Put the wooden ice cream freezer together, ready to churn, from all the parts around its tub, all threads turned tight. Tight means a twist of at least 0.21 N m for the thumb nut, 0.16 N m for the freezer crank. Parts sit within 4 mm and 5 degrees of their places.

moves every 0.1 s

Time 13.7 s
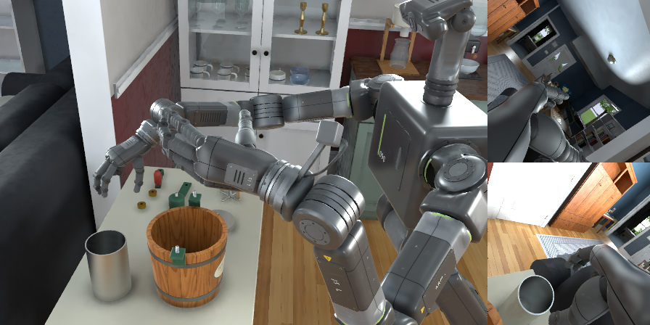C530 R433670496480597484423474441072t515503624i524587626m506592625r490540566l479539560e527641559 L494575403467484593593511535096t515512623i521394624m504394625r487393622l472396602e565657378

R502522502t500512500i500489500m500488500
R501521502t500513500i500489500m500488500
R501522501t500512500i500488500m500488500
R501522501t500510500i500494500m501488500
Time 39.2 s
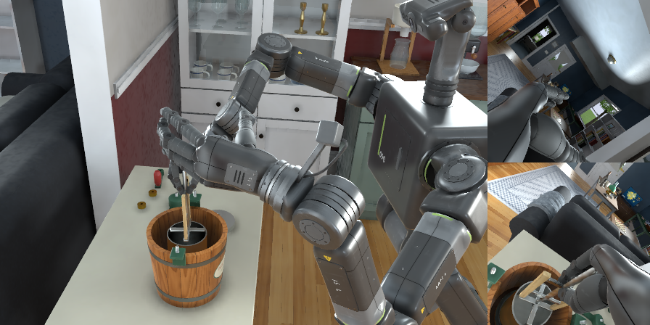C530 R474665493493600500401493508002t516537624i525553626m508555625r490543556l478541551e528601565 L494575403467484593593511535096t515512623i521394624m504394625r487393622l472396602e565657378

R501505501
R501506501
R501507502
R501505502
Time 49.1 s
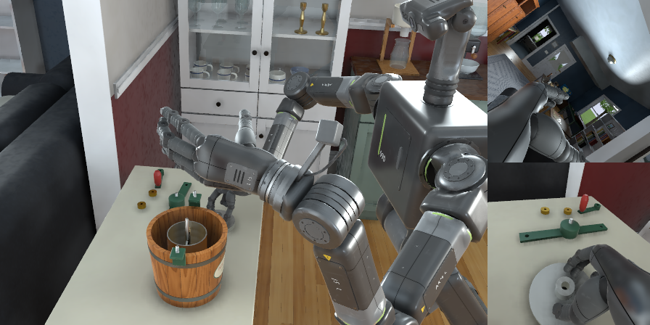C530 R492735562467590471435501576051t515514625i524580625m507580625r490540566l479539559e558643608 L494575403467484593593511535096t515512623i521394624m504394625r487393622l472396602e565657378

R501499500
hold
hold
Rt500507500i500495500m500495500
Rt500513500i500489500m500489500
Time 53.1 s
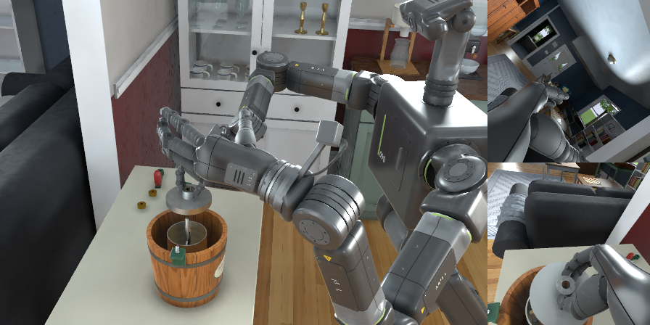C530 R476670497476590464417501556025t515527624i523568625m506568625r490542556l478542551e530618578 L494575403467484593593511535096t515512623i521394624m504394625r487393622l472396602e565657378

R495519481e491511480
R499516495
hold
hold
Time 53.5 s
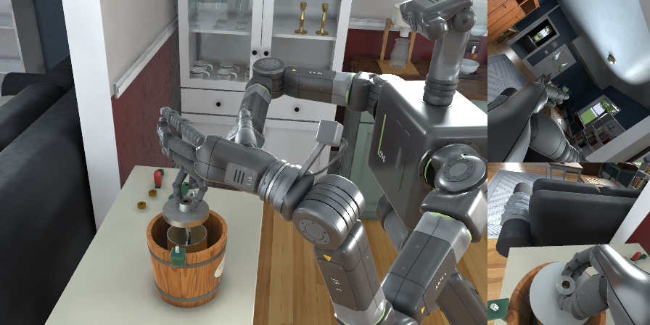C530 R475675494476590464417500555025t515527624i523568625m506568625r490542556l478542551e528621573 L494575403467484593593511535096t515512623i521394624m504394625r487393622l472396602e565657378

hold
hold
R501505500500500499500
R501512499
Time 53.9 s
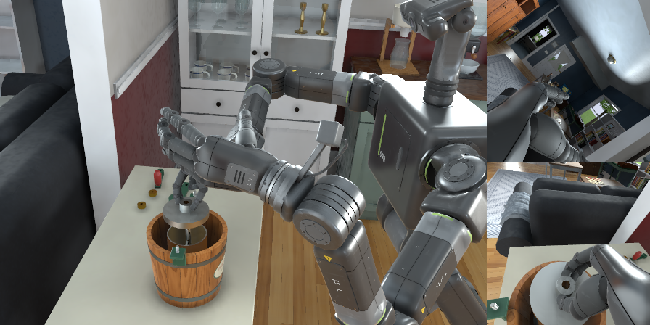C530 R475677493477590464417501555025t515527624i523568625m506568625r490542556l478542551e528621573 L494575403467484593593511535096t515512623i521394624m504394625r487393622l472396602e565657378

R502517500500500499500
R502517501
R501517501
R501517500e499508496
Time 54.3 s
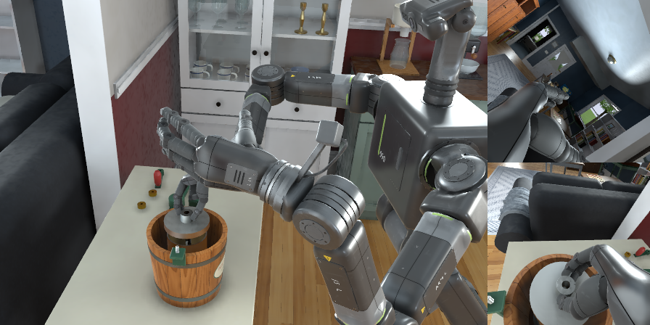C530 R476684493478591464417501555025t515527624i523568625m506568625r490542556l478542551e528625572 L494575403467484593593511535096t515512623i521394624m504394625r487393622l472396602e565657378

R501516500e499506496
R501515501
R501513501
R501510501
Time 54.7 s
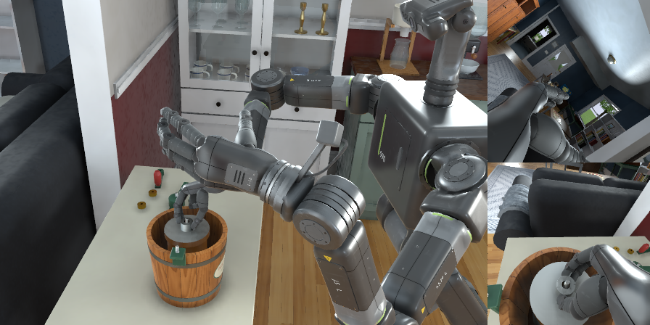C530 R476691493477591464417501555025t515527624i523568625m506568625r490542556l478542551e527628571 L494575403467484593593511535096t515512623i521394624m504394625r487393622l472396602e565657378

R501508501
R501507501
R501504501
hold
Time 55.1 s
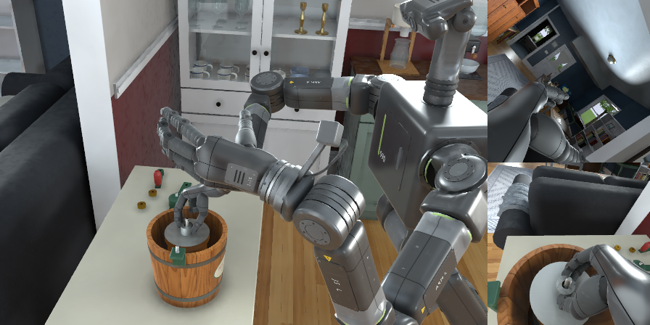C530 R476693493477591464417501555025t515527624i523568625m506568625r490542556l478542551e528630570 L494575403467484593593511535096t515512623i521394624m504394625r487393622l472396602e565657378

hold
hold
hold
R501499502
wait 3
R501500501t501505499i500497499m500497499
Rt500499500i500499500m500499500
Ri500501500m500501500
Rt500499500i500502500m500502500
Rt500499500i500503500m500503500
R501499501t500498500i500503500m500503500
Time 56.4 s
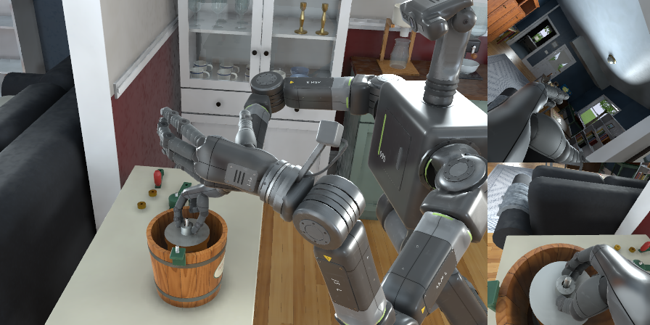C530 R476694493477591464417501555030t515525624i524571625m506570625r490542556l478542551e528630570 L494575403467484593593511535096t515512623i521394624m504394625r487393622l472396602e565657378

Rt500491500i500509500m500508500r500499502l501498502
Rt500486500i500514500m500513500r500498506l500499503
Rt500482500i500517500m500517500l500498506
Rt500485500i500513500m500513500
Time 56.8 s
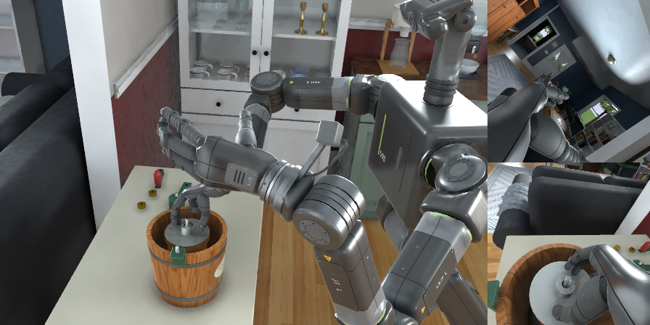C530 R476693493477591464417501555063t515508625i524587625m506586625r490540562l478540556e528630570 L494575403467484593593511535096t515512623i521394624m504394625r487393622l472396602e565657378

Ri500506500r500500502l500500503
Ri500502500m500503500r500500502l501500502
Rr500500502
Rr500500502
Rr500500502l500500501
hold
R501498501
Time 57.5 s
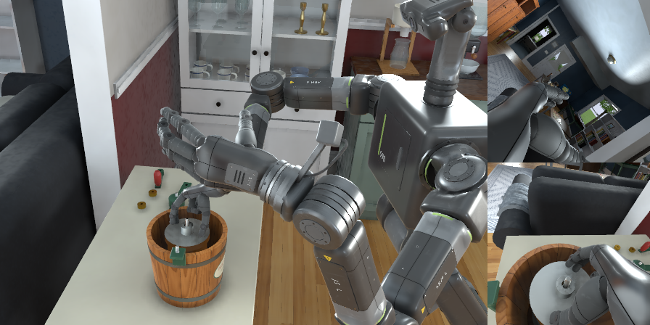C530 R476693493477591464417501555074t515502624i524591625m506591625r490540566l478539559e528630570 L494575403467484593593511535096t515512623i521394624m504394625r487393622l472396602e565657378

hold
hold
hold
R502492502
R503480504
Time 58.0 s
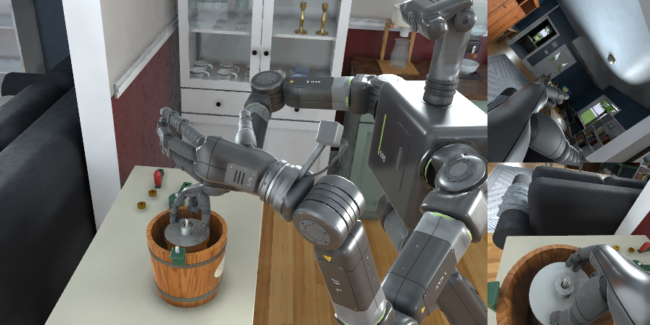C530 R476691493477591464417501555074t515502624i524591625m506591625r490540566l478539559e528630571 L494575403467484593593511535096t515512623i521394624m504394625r487393622l472396602e565657378

R503467509e502479510
R501458516500501500500
R492464526
R480483538499502500500
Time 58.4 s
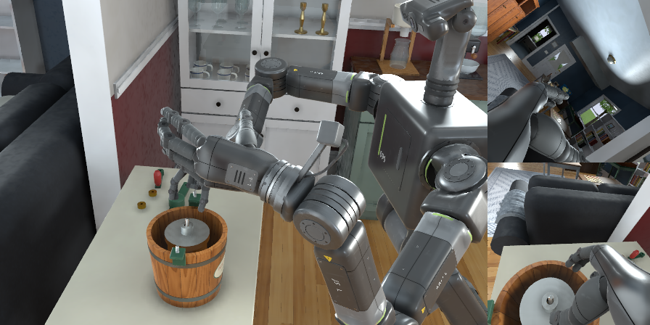C530 R474677501477590464417501556074t515502624i524591625m506591625r490540566l478539559e529622577 L494575402467484593593511535096t515512623i521394624m504394625r487393622l472396602e565657378

R472501547e514501526
R470508551499502501500e515502526
R474508553e516503525
R481508554500501501500e518503526
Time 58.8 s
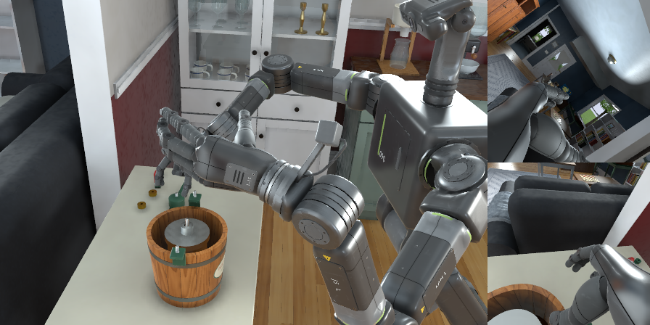C530 R461681521476590464419501558074t515502624i524591625m506591625r490540566l478539559e535622588 L494575403467484593593511535096t515512623i521394624m504394625r487393622l472396602e565657378

R488508556500502501500e521502528
R494509558e523502528
R500508558500502501500e526502528
R503508559e527502527
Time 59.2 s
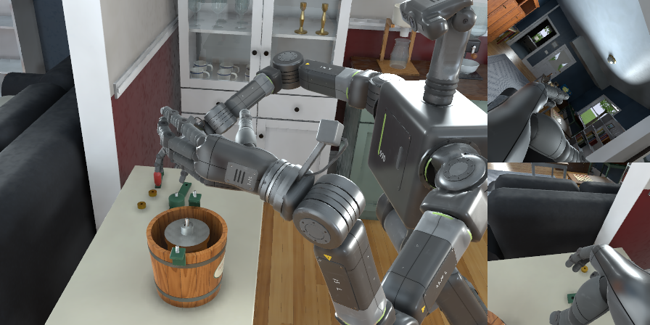C530 R458684544474590464420501560074t515502624i524591625m506591625r490540566l478539559e544623600 L494574403467484593593511535096t515512623i521394624m504394625r487393622l472396602e566657378

R505509558499502500500e529502526
R506509559499502500500e529502524
R505507558e528501521
R505509558500502501500e526501518
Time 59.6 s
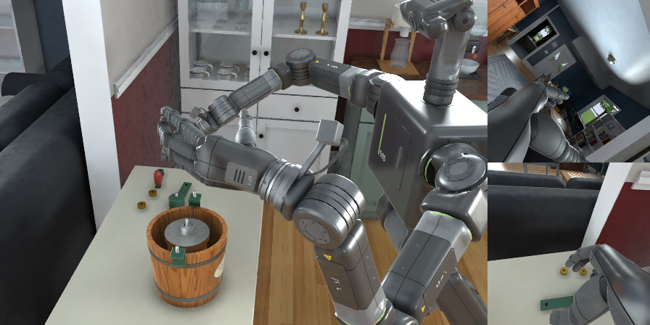C530 R459688565473589464421501561074t515502624i524591625m506591625r490540566l478539559e556624610 L494575403467484593593511535096t515512623i521394624m504394625r487393622l472396602e566657378

R505512556e522503514
R504518553500502501500e517504510
R503529545500502500500e508508504
R502541534500502500500e498513498
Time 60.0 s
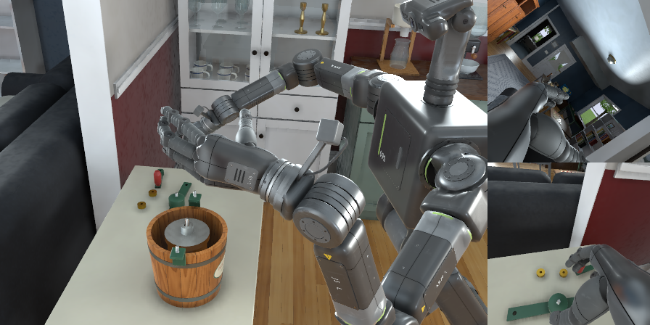C530 R460698589472589464423501564074t515502624i524591625m506591625r490540566l478539559e562626614 L494575403467484593593511535096t515512623i521394624m504394625r487393622l472396602e565657378

R499550520500502501500
R498555507500502501500
R498551500
R498542497500502501500
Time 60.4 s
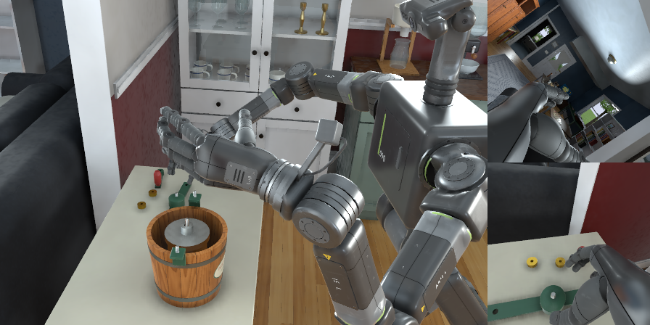C530 R458719592470589464424501565074t515502624i524591625m506591625r490540566l478539559e558635610 L494575403467484593593511535096t515512623i521394624m504394625r487393622l472396602e565657378

R499526497
R500511498
hold
hold
hold
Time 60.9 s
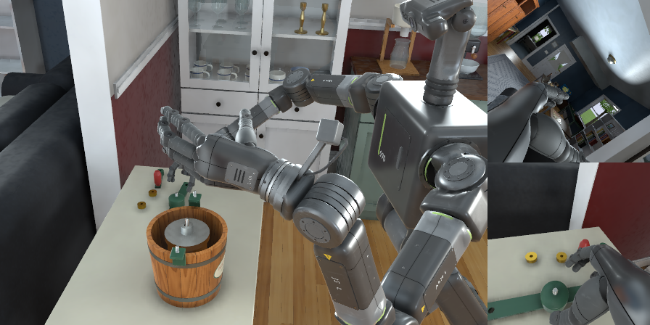C530 R458724591469588465425500566074t515502624i524591625m506591625r490540566l478539559e556640607 L494575403467484593593511535096t515512623i521394624m504394625r487393622l472396602e565657378

hold
hold
R501498499
R501498498
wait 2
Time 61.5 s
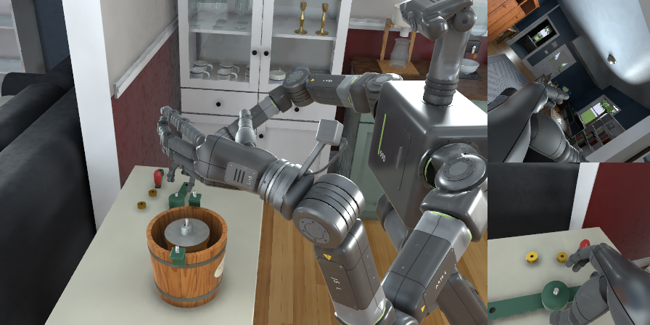C530 R458724591469588465425500566074t515502624i524591625m506591625r490540566l478539559e556640607 L494575403467484593593511535096t515512623i521394624m504394625r487393622l472396602e565657378

R499508498
R497517497
R496526495501499499500e488514485
R496528495e487517483
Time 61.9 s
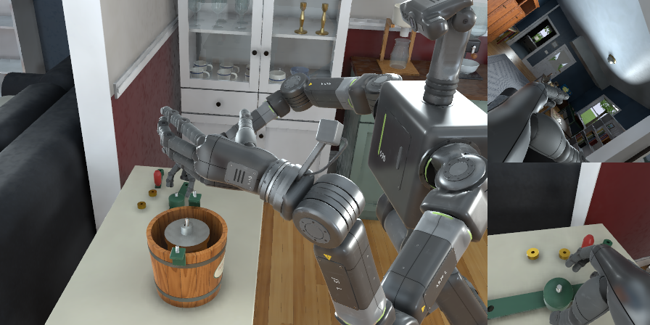C530 R457731590470589465425500566074t515502624i524591625m506591625r490540566l478539559e554644604 L494575403467484593593511535096t515512623i521394624m504394625r487393622l472396602e565657378

R497524495e490516485
R498516497
R499507498
hold
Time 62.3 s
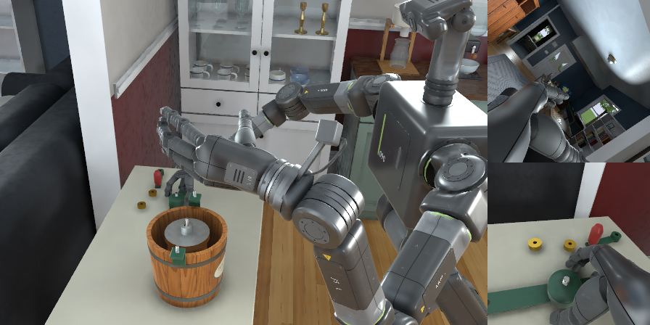C530 R456738588470589465424500565074t515502624i524591625m506591625r490540566l478539559e551649599 L494575403467484593593511535096t515512623i521394624m504394625r487393622l472396602e565657378

R501499500
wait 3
Rt500503500i500496500m500497500
Rt500508500i500491500m500491500
Rt500512500i500487500m500488500
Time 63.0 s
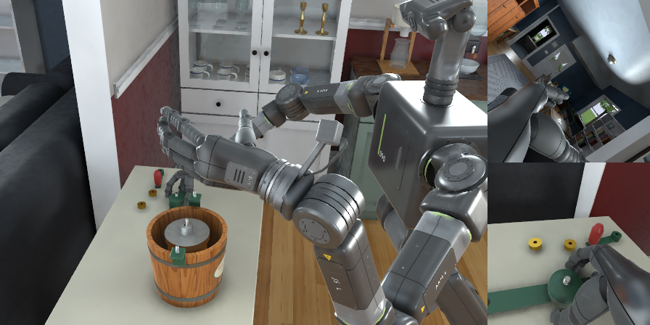C530 R456739588470589465424500566067t515505624i524587625m506587625r490540566l478539559e551649599 L494575403467484593593511535096t515512623i521394624m504394625r487393622l472396602e565657378

Rt500511500i500488500m500488500
Rt500510500i500495500m500495500
Rt500499500i500499500m501500500
Rt501509499i499495500m500496499r500500499l501500499
Rt502520497i499489499m500490498r500500497l501500497
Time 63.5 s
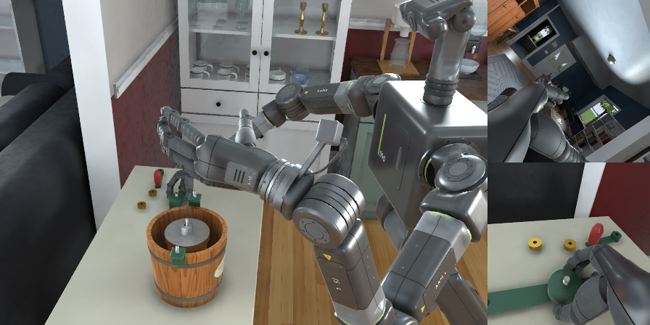C530 R456739588470589465424500566050t515514624i524579626m506579625r490540565l479539559e551649599 L494575403467484593593511535096t515512623i521394624m504394625r487393622l472396602e565657378

Rt502528494i498485497m499486496
Rr500500497l501500497
Rt503529493i498483497m500484496r500500497
Rl500500498
Rr500500497l500500498
Rl500500498
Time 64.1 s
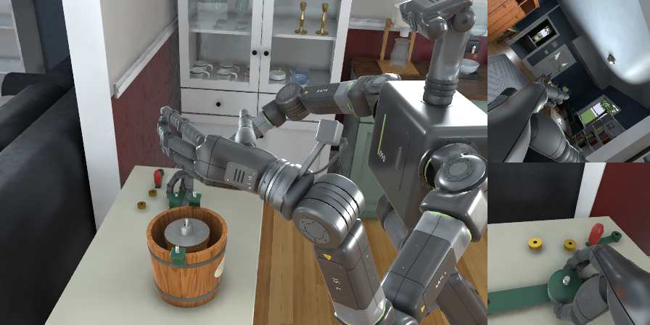C530 R456739588470589465424500565048t514515624i524578625m507578625r490540560l479540554e551649599 L494575403467484593593511535096t515512623i521394624m504394625r487393622l472396602e565657378

R501492500m499485496r500501497l500501498
R501482500
R500466500
R500452499r500501499l500501499
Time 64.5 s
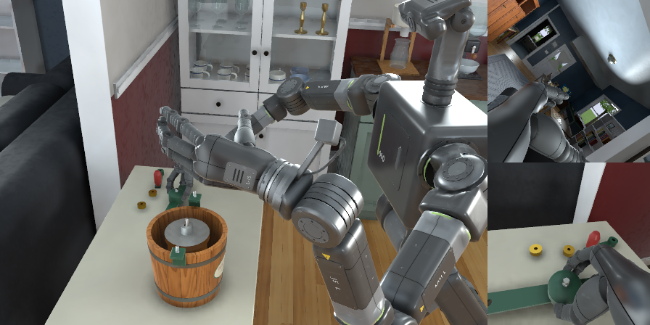C530 R456731588470589466425500566047t514515624i524577625m505577625r490541557l478541552e552645602 L494575403467484593593511535096t515512623i521394624m504394625r487393622l472396602e565657378

R501442500t504528494i499485497m500486496r500501499e509465519
R501440500500499500500e509465517
R500442496500498500500t504527494m500487496r500501499l500501499e510469514
R500444488t503526495i498486498m500487497e507474510
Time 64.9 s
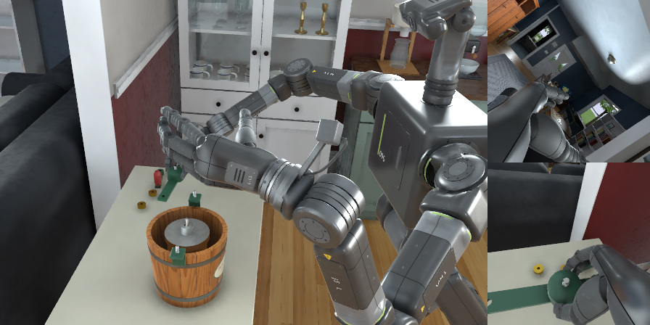C530 R456708587471589465424500565047t515515624i524577625m505577625r490542556l478542551e556632609 L494575403467484593593511535096t515512623i521394624m504394625r487393622l472396602e565657378

R500449478499498500500r499501499e504479506
R499456467i498487498m501488497e499485501
R499466458500498500500t503525495e491490495
R498474450e485494490
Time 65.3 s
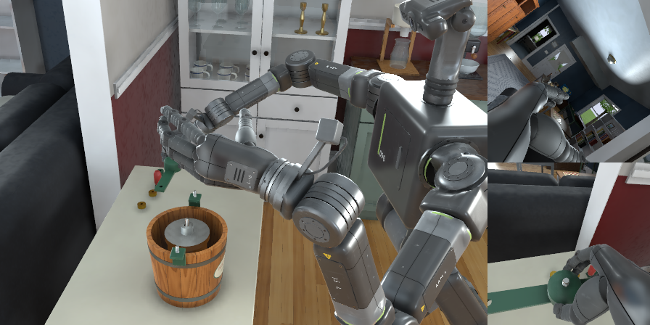C530 R455693574472589465422500563047t514514624i524577626m506577625r489543556l478542551e556625610 L494575403467484593593511535096t515512623i521394624m504394625r487393622l472396602e565657378

R499480447e482496487
R499483446500499500500e481497485
R499484447500498500500e480497483
R498483447e478498480
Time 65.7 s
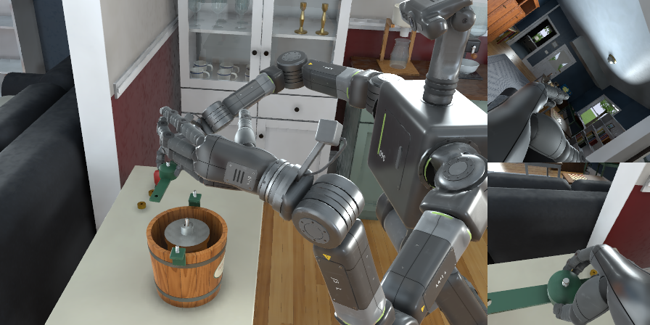C530 R455687552472589464421500562047t514514624i524577626m506577625r489543556l478542551e548624604 L494575403467484593593511535096t515512623i521394624m504394625r487393622l472396602e566657378

R498483447e476496477
R499484447499498500500e476495475
R502484448e478495475
R505483448e479495474
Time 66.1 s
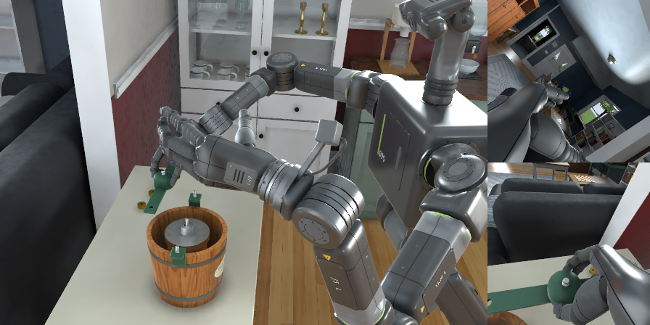C530 R455681530473589463420501560047t514514624i524577626m506577625r489543556l478542551e539622594 L494575403467484593593511535096t515512623i521394624m504394625r487393622l472396602e565657378

R511483449500499500500e480495473
R516483450500498500500e483494475
R522484452e485494476
R527485455e487494477
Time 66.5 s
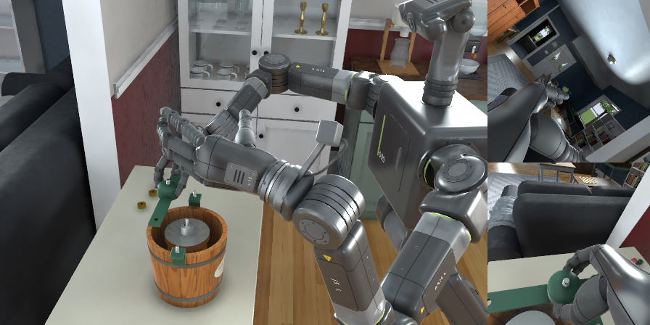C530 R463676510474589463419501559047t514514624i524577626m506577625r489543556l478542551e533620584 L494575403467484593593511535096t515512623i521394624m504394625r487393622l472396602e565657378

R530486458500499500500e488494477
R532487459500498500500e489495477
R528496466500498500500e490500478
R517508480e494506486
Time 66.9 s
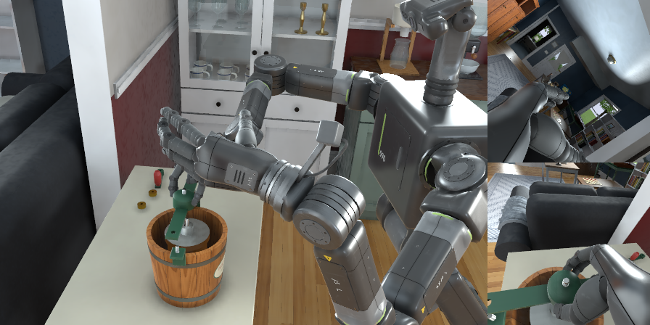C530 R474673495474589463418500558047t515514624i524577626m506577625r489543556l478542551e528619574 L494575402467484593593511535096t515512623i521394624m504394625r487393622l472396602e566657378

R508515493e497509493
R503508499e499505498
Re500502500
hold
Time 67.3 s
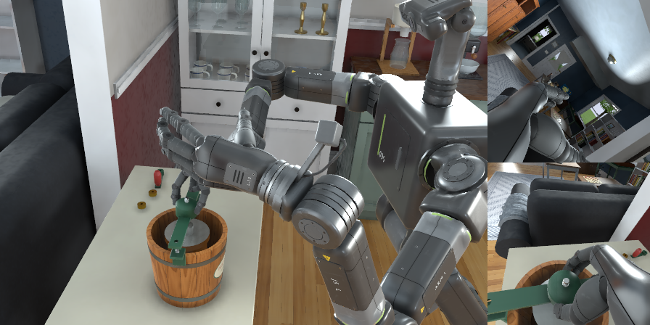C530 R475677494474589463418501558047t515514624i524577626m506577625r489543556l478542551e528621572 L494575403467484593593511535096t515512623i521394624m504394625r487393622l472396602e565657378

R502497501
hold
R501500502499499499500
R500502503498499499500
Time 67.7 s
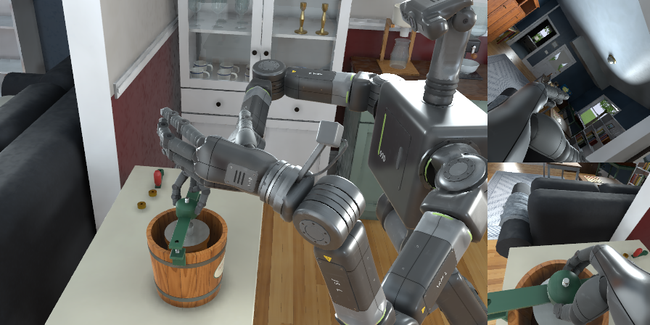C530 R476677494475589462418502557047t515514624i524577626m506577625r489543556l478542551e528622573 L494575402467484593593511535096t515512623i521394624m504394625r487393622l472396602e566657378

R500503504497499498500
R501503503498499499500
R501503502
R501504502
